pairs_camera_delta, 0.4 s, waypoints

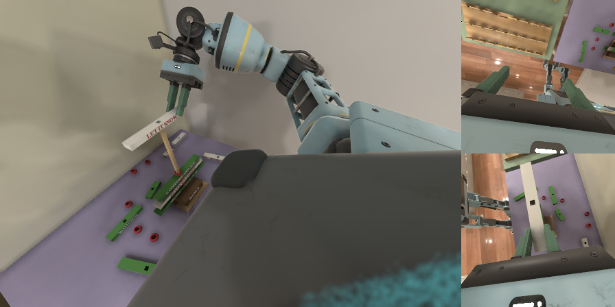R -157 -123 435, -28 94 18, -89 -32 32, 24. L -386 192 -189, 0 71 71, 46 -63 63, 110. Base. Head -63 45. Camera 551, 0 -71 -71

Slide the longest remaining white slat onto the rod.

R: position x=+0 y=+7 z=+7 grip=-13 | base forward=+0 left=+0 turn_left=+0.0
